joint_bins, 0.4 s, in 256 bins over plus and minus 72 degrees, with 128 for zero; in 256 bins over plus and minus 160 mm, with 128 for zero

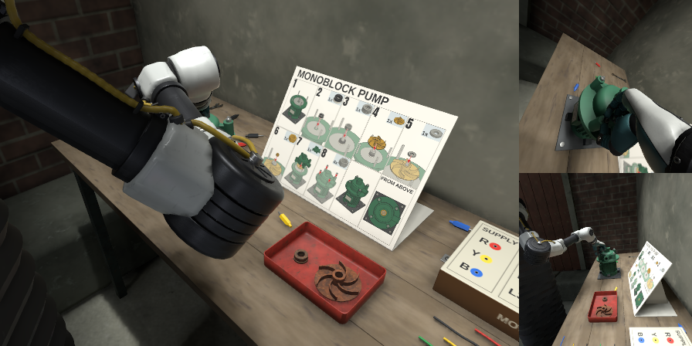R joints -13 49 119 39 -56 10, 415 -369 191, 8 -2 -100, 97 23 7, 4, tips 17 33 107, 18 60 109, 6 43 74, -10 40 65, -21 39 59. Torso joints 443. Base. Camera -315 -438 592, 82 -9 -57, -12 -99 -1

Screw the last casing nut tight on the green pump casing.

134 137 121 165 128 84 0 129 133 125 129 122 124 128 128 125 128 128 126 128 128 126 128 128 128 128
